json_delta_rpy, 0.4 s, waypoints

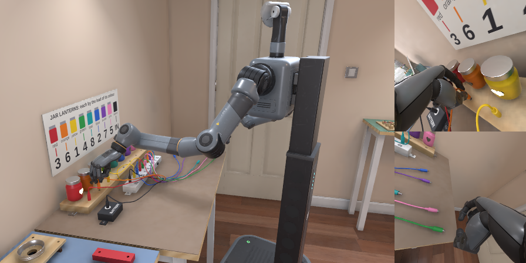R 340 -98 61, -1 0 -100, 97 -23 -1, 8, tips 17 29 108, 25 64 109, 6 44 75, -13 41 66. L 556 582 75, 6 13 -99, -27 -95 -14, 0, tips 25 -44 121, 25 -62 123, 6 -35 75, -12 -33 68. Base. Camera -283 1255 617, 48 -82 -31, -86 -50 1

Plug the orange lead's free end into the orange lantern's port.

{"right": {"position": {"x": 0.0, "y": -0.1, "z": 0.0}, "thumb": {"thumb_x": 0.3, "thumb_y": -0.5, "thumb_z": -0.1}, "index": {"index_x": 0.4, "index_y": 0.7, "index_z": -0.7}, "middle": {"middle_x": 0.0, "middle_y": 0.0, "middle_z": -0.7}, "ring": {"ring_x": -0.2, "ring_y": -0.2, "ring_z": -0.6}}, "left": {"position": {"x": -2.3, "y": 0.6, "z": -9.2}, "rotation": {"roll": 0.4, "pitch": 0.4, "yaw": 0.0}, "thumb": {"thumb_x": -0.4, "thumb_y": -7.0, "thumb_z": -1.8}, "index": {"index_x": -0.2, "index_y": 8.3, "index_z": -2.7}, "middle": {"middle_x": 0.0, "middle_y": -0.1, "middle_z": 0.0}, "ring": {"ring_x": -0.3, "ring_y": 0.0, "ring_z": 0.1}}}
